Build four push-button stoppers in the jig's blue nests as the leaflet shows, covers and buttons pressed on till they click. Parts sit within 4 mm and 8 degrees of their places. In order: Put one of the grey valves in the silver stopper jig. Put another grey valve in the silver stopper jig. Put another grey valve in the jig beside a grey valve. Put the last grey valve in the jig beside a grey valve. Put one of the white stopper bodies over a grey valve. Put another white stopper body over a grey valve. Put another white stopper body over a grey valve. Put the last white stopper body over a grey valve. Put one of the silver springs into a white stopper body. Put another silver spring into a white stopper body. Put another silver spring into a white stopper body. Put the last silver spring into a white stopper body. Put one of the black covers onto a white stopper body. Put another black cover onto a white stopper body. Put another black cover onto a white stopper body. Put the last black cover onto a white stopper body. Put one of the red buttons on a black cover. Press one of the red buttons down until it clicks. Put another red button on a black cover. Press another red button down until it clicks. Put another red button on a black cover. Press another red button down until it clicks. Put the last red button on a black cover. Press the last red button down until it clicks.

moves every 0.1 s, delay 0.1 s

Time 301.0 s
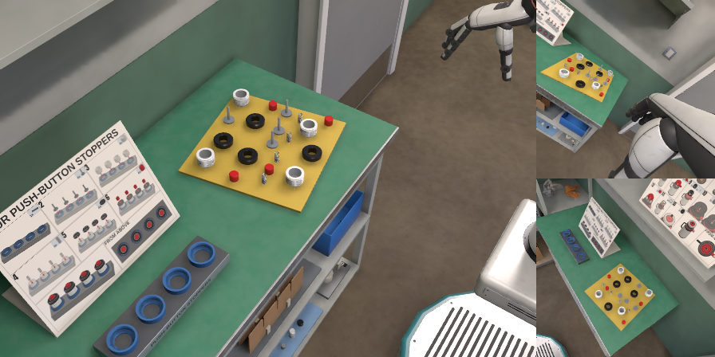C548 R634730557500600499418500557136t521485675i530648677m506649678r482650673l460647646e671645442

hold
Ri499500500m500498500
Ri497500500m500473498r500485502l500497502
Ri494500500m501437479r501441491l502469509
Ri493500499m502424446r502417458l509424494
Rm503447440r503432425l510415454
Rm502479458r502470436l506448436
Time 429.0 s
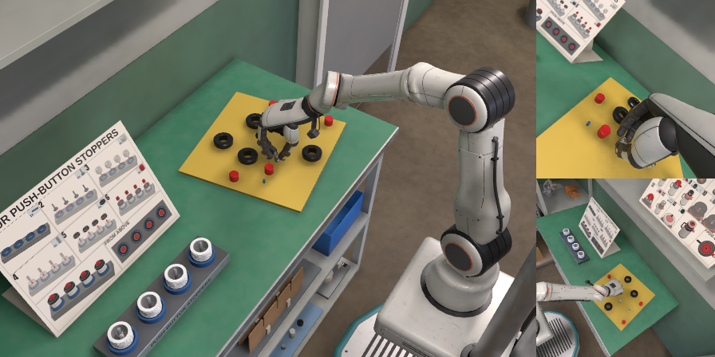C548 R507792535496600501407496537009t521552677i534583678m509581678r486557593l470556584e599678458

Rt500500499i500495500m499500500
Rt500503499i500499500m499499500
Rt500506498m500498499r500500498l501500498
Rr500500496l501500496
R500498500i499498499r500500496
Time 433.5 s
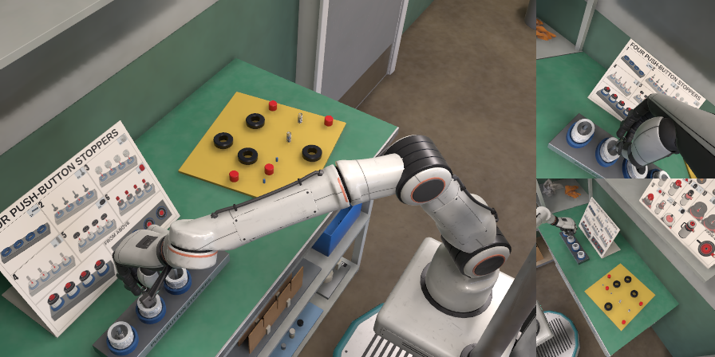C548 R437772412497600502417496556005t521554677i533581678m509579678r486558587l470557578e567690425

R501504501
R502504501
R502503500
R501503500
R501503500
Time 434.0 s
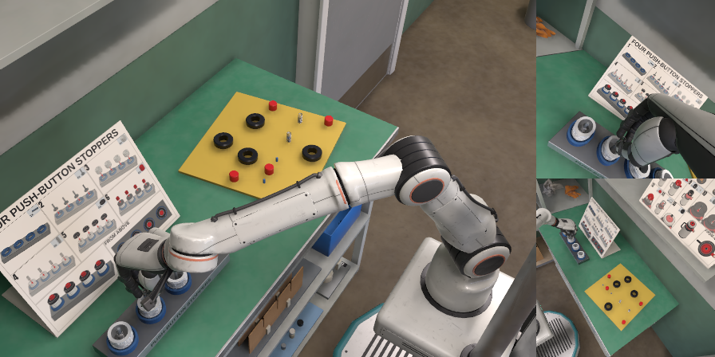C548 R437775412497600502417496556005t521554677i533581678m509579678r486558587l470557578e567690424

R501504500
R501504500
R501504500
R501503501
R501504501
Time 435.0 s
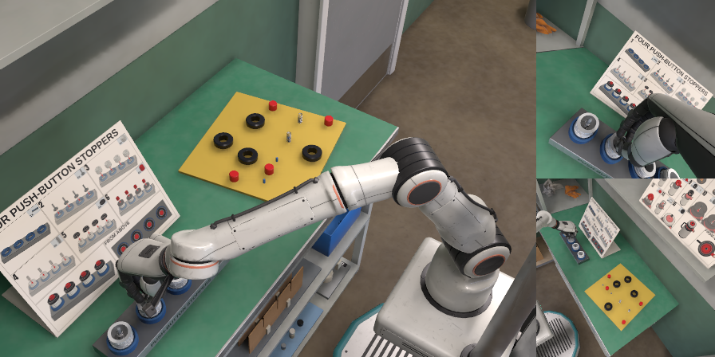C548 R437780412497600502417496556005t521554677i533581678m509579678r486558587l470557578e566691424

hold
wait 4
R501499501t500502499
Rt500501500i500499500m500499500
Rt500499500i500501500m500501500
Rt500499500i500502500m500502500
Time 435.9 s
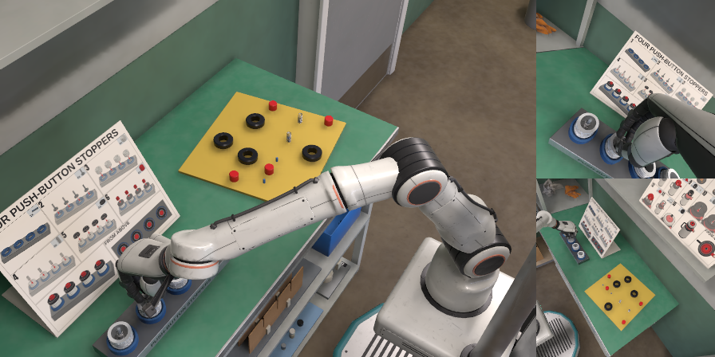C548 R437780412497600502417496556006t521553677i533581678m509579678r486558587l470557578e566691424

Rt500498500i500503500m500503500
Rt500498500i500503500m500503500
Rt500493500i500507500m500507500r500500502l500500502
Rt500491500m500507500r500500503
Rt500493500i500503500l500500502
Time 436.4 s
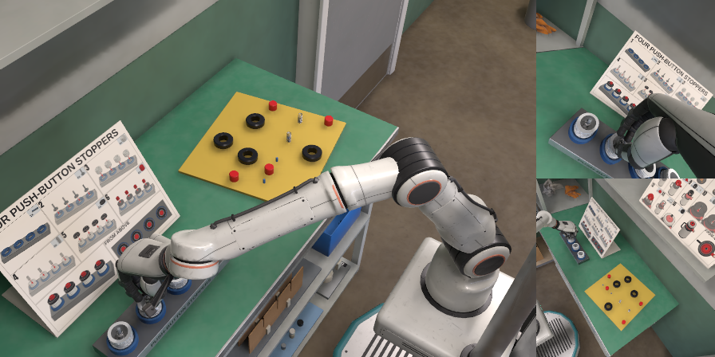C548 R437780412497600502417496556014t521549677i533586678m509584678r486558587l470557579e566691424

Rt500498500r499500503l500500502
R502496501r499500503l500500502
R503488502r500500503l500500502
R506483508r500499502l501500502
R517487522r500499502l501499501
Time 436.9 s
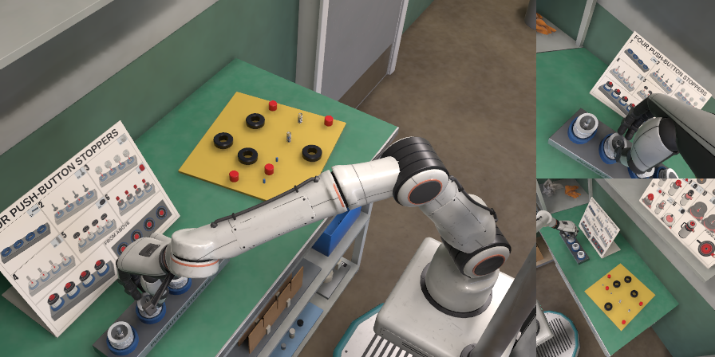C548 R437778412497600502417496556024t521543677i533589678m509589678r486558592l469557582e566690424

R527494535l501499501
R532497541l501499501
R533498542
R533499543
R533499544
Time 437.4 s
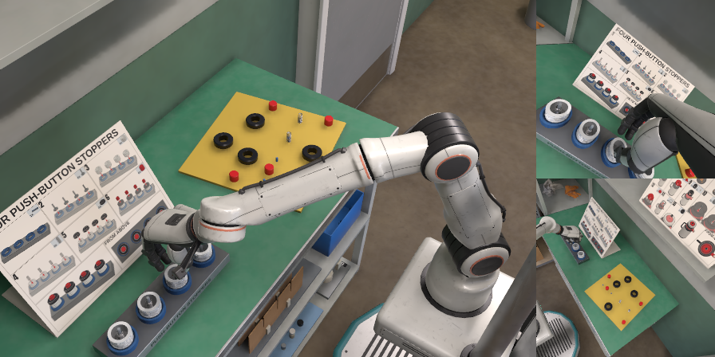C548 R450775430496600502417496556024t521544677i533589678m509589678r486557594l470555584e580681432

R532499544501499499500
R531499544
R530499545
R529498545
R529498546
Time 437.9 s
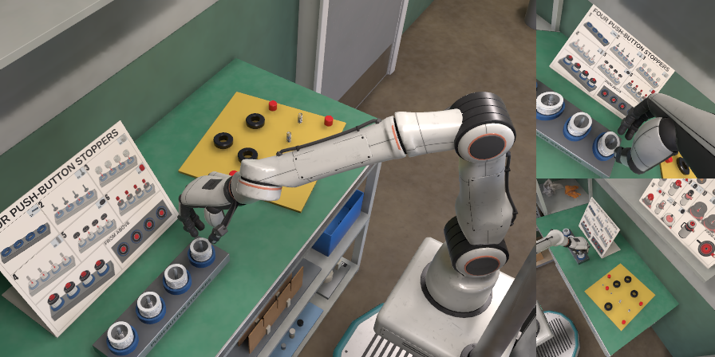C548 R466775455496600502416496554024t521544677i533589678m509589678r486557594l470555584e596676439

R528499547
R527499547
R526499547
R526499548501500500500
R526499548
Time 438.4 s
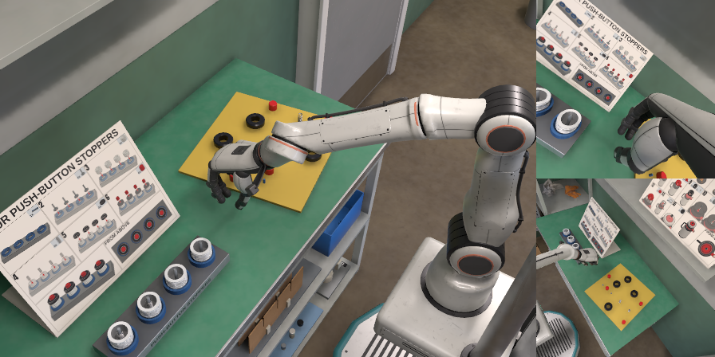C548 R480774480497600502416496554024t521544677i533589678m509589678r486557594l470555584e607674441

R525499548
R524499549500499499500
R523499549
R523499549501500500500
R524500548
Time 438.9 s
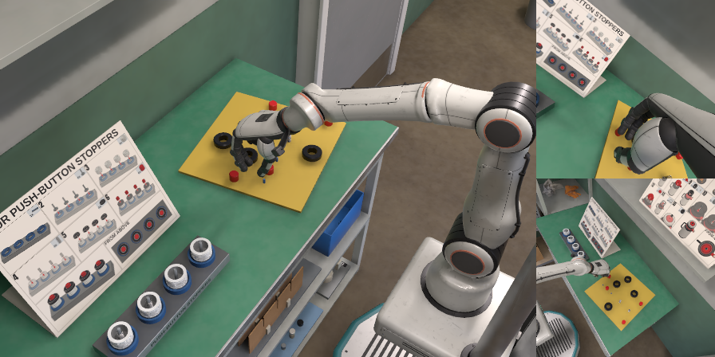C548 R493774507497600501415497553024t521544677i533589678m509589678r486557594l470555584e608674443

R524499549
R524499548
R524499548501500499500
R524500548
R524500548
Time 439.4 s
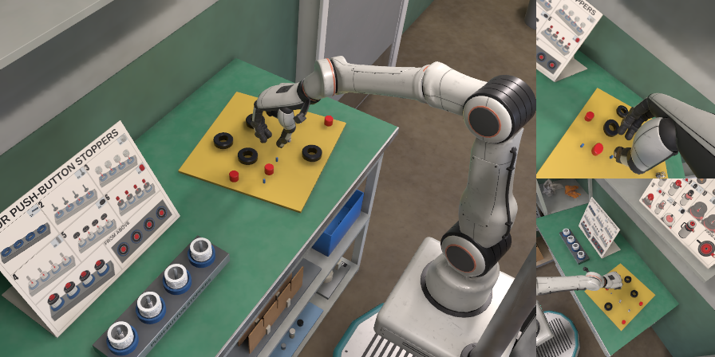C548 R505774534497600501415497553024t521544677i533589678m509589678r486557594l470555584e605675450

R523500548501500500500
R523500547
R524503548501500500500
R523506546
R521512543501500500500
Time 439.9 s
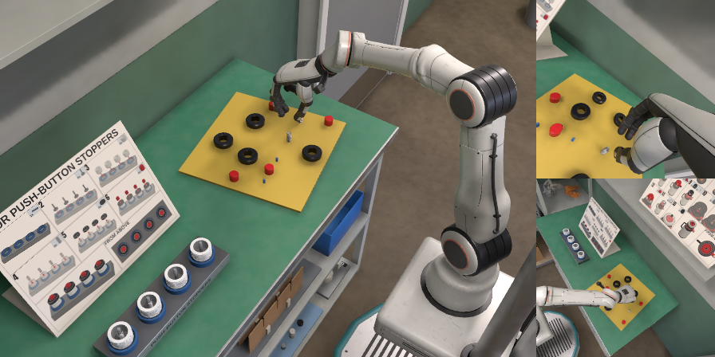C548 R517775561497600501415497552024t521544677i533589678m509589678r486557594l470555584e601679463

R517516536
R511518521
R505515508
R502508501
hold
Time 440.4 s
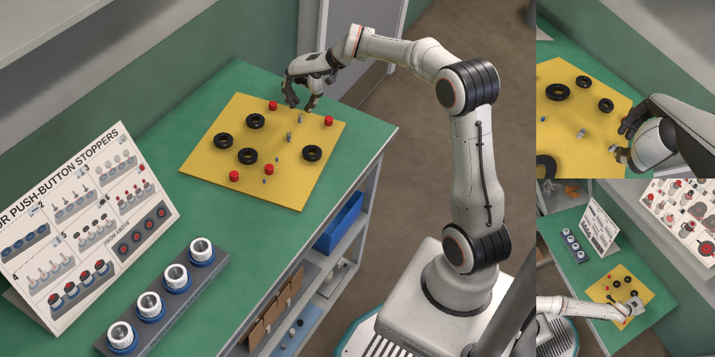C548 R524783577497600501415497552024t521544677i533589678m509589678r486557594l470555584e598684476

hold
hold
R500499499
hold
R499499498
hold
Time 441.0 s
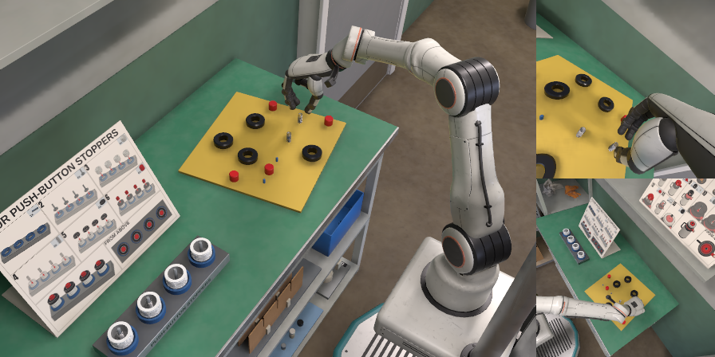C548 R524784577497600502415496552024t521544677i533589678m509589678r486557594l470555584e598684476

hold
hold
R500508499
R500517499
R501519499
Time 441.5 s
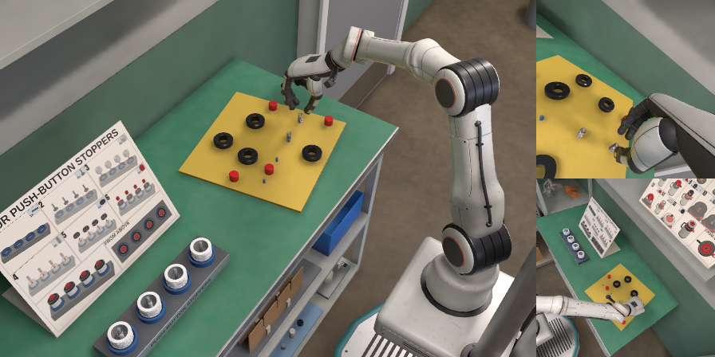C548 R524785577497600502415496552024t521544677i533589678m509589678r486557594l470555584e598684476

R501514499
R501508499
hold
hold
hold
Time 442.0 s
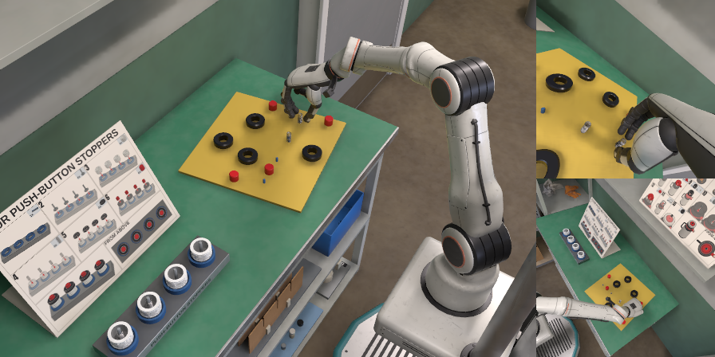C548 R524792577497600502415496552024t521544677i533589678m509589678r486557594l470555584e597685478

Rt500504500i500497500m500497500
Rt500506500i500495500m500495500
Rt500506500i500495500m500495500
Rt500505500i500495500m500494500
Rt500505500i500495500m500494500
Rt500505500i500495500m500494500
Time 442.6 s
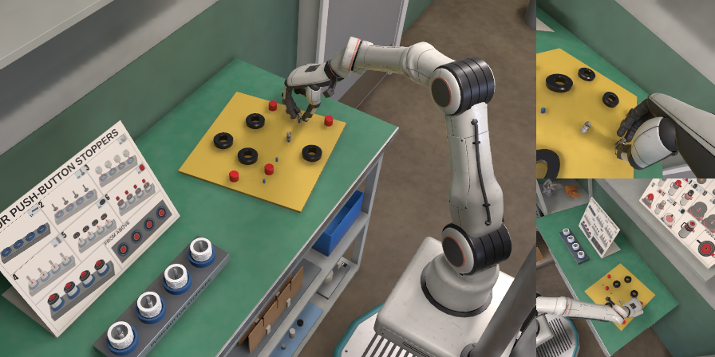C548 R524792577497600502415496552012t521550677i533583678m509583678r486557594l470555584e597685478

Rt500503500i500494500m500494500
Rt500503499i500499499m500499499
Rt500506498i500499499m499499499r500501497l500500498
R500498499r500500496l500500496
R500495499t501504498m500498499r500500496
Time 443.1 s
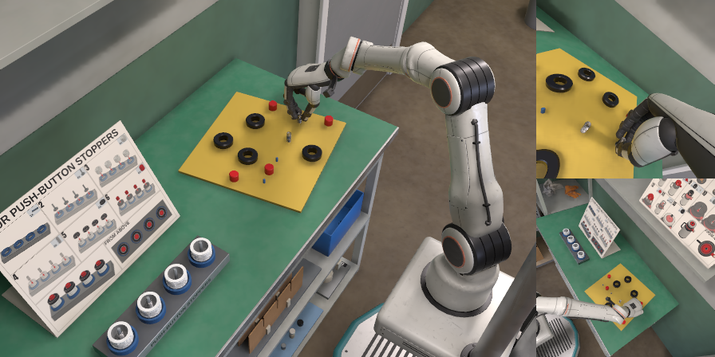C548 R524792577497600502415496552005t521553677i534580678m509579678r486557593l470555584e597685478

R500486499i499498499r500500496l501501497
R500477498
R497465492r500501497l500501498
R492458483
R485461471
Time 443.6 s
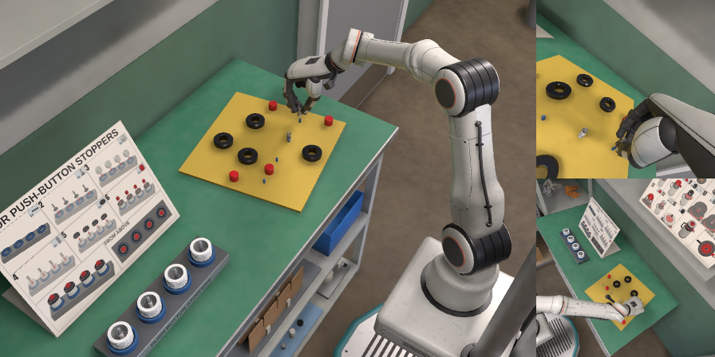C548 R523783575496600502415496552005t522553676i534580678m509578678r486557588l470557579e599683474

R480470460
R477481454
R475488452
R474494450
R475497451
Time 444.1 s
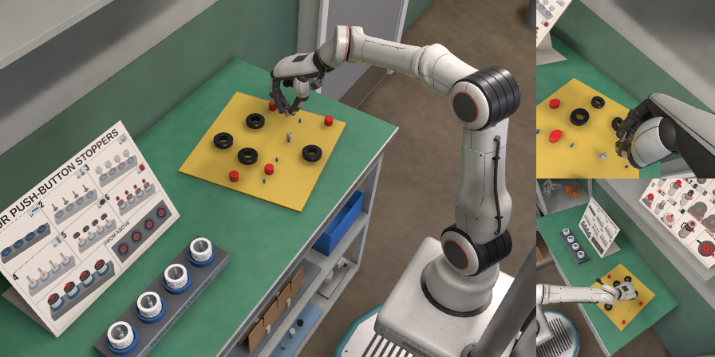C548 R512769554497600502415496553005t522553676i534580678m509578678r486558587l469557578e602677458

R474499451499500500500
R474499451
R475499450
R475499450
R474500450499501500500
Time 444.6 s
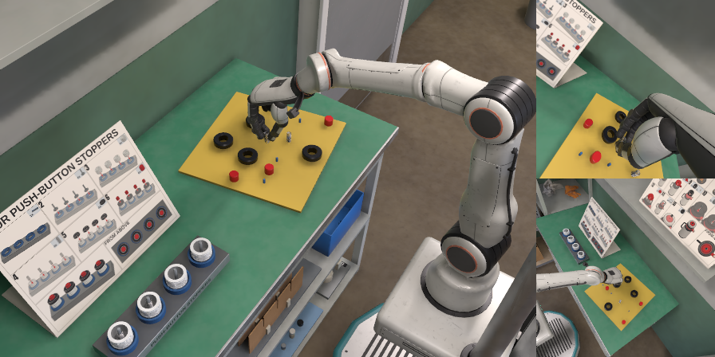C548 R499768527497600503415496553005t522553676i534580678m509578678r486558587l469557578e606675447

R474500451
R474499450
R474499450499500501500
R474499450
R475500451t499503499r500501499
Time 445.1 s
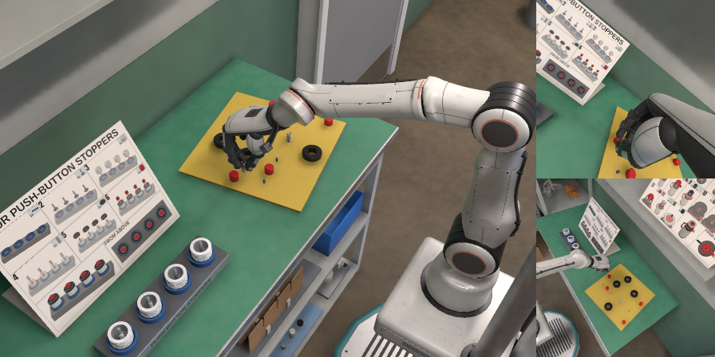C548 R484768500497600503416496554005t522553676i534580678m509578678r486558587l469557578e607674443

R475500451
R475500451499500500500
R475499452499501500500
R475499451
R475500451
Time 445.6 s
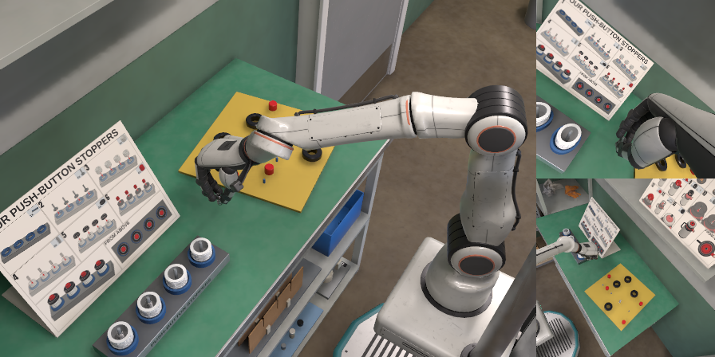C548 R471768473498600503417496555005t521553676i534580678m509578678r486559586l469557578e601675441

R475500450
R475500452
R475500452499500501500
R476501453
R479502458
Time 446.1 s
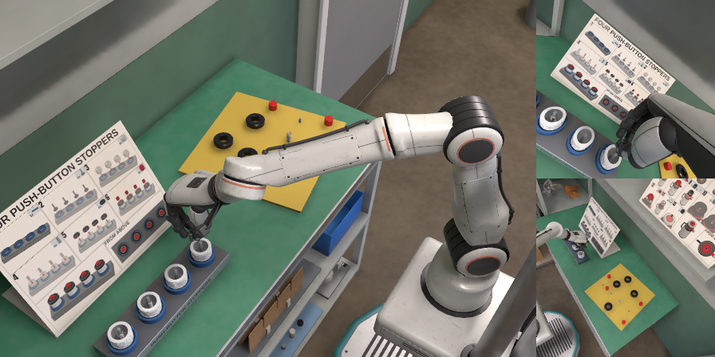C548 R457769445498600503417496556005t521553676i534580678m509578678r486559586l469557578e588678436

R484505469t501503500
R491507481
R497504493
R500500498
hold
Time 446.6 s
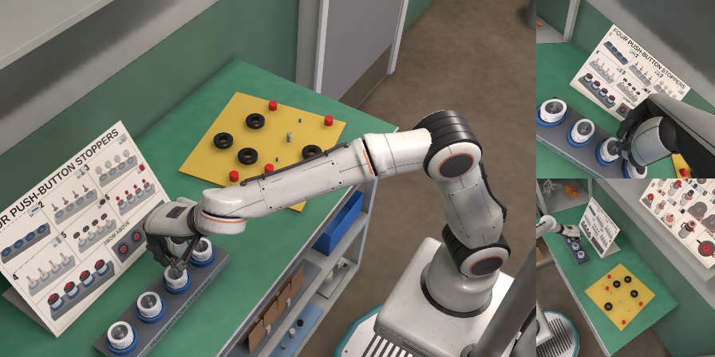C548 R449771430497600503417496555005t521553677i534580678m509578678r486559586l469557578e580682432

hold
hold
hold
R502499501
R502499502
hold
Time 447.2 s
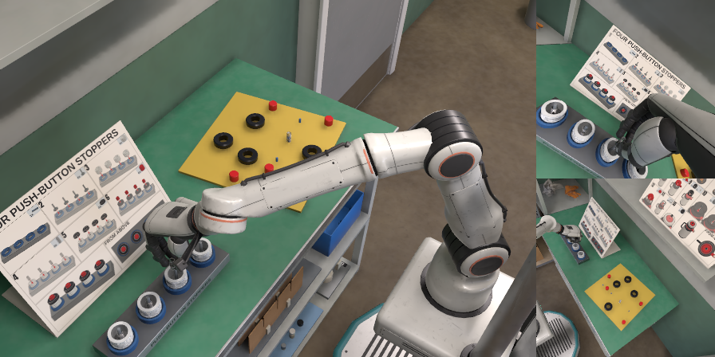C548 R449771430497600502417496555005t521553677i534580678m509578678r486559586l469557578e580681432

hold
hold
R501500500
R502502500
R502504501
R501504501
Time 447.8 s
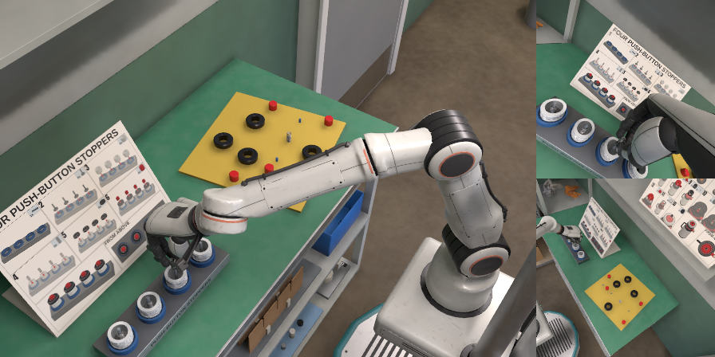C548 R449772431497600502417496555005t521553677i534580678m509578678r486559586l469557578e580681432

R501505500
R501505500
R501504500
R501504501
R502505500
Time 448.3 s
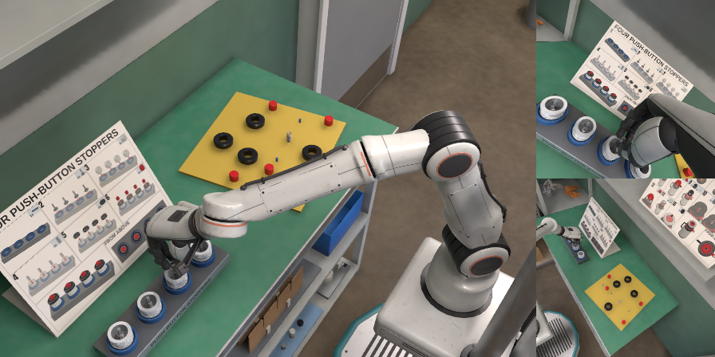C548 R449775431497600502417496555005t521553677i534580678m509578678r486559586l469557578e579682432

R502505500
R501504500
R501504501
R501504501
R501504500
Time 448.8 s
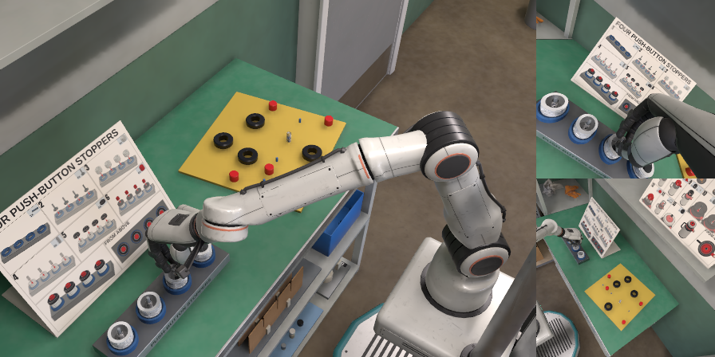C548 R449778431497600502417496555005t521553677i534580678m509578678r486559586l469557578e579682432

R501503500
hold
hold
hold
Rt500502500i500499500m500499500
Rt500501500i500499500m500499500
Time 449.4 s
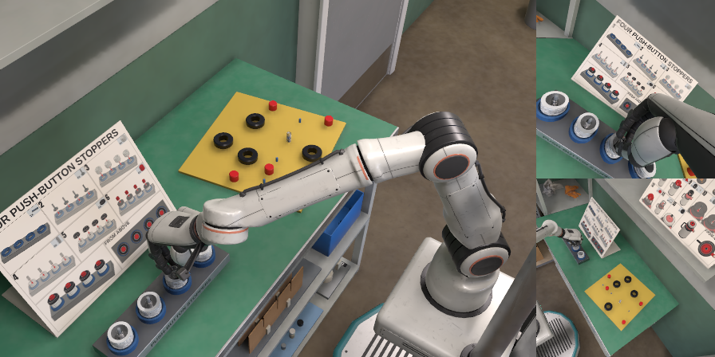C548 R449780431497600502417496555005t521553677i534580678m509578678r486559586l469557578e578682432

Rt500499500i500501500m500501500
Rt500498500i500502500m500502500
Rt500497500i500503500m500503500
Rt500497500i500503500m500503500
Rt500493500i500508500m500509500r500500503l500500502
